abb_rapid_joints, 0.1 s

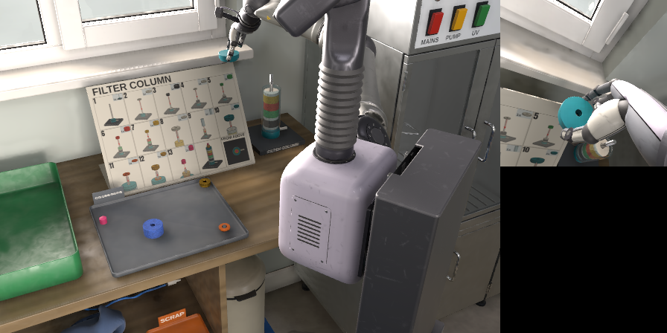R joints 135 62 52 66 87 65 -118, 590 -460 306, 27 21 -94, 60 -80 -1, 35, tips 12 7 105, 12 71 106, 5 38 52, -9 35 47. Torso joints 774. Base. Camera -243 683 811, 47 -71 -53, -83 -55 -1
MoveAbsJ [135.1,61.8,52.2,66.2,86.9,64.7,-117.9], vmax, fine, tool0;
g_MoveTo 35.2;
Set_thumb [12.4,6.7,104.7];
Set_index [12.4,71.3,105.6];
Set_middle [5.1,37.7,52.4];
Set_ring [-8.5,35.4,47.2];
Set_torso [774.3];
Set_base [0.0,0.0,0.0];

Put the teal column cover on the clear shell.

MoveAbsJ [129.9,63.5,53.6,54.1,93.0,59.6,-133.2], vmax, fine, tool0;
g_MoveTo 20.2;
Set_thumb [12.9,21.6,103.6];
Set_index [13.8,57.9,104.6];
Set_middle [5.1,37.7,52.3];
Set_ring [-8.5,35.4,47.1];
Set_base [0.0,0.1,0.0];
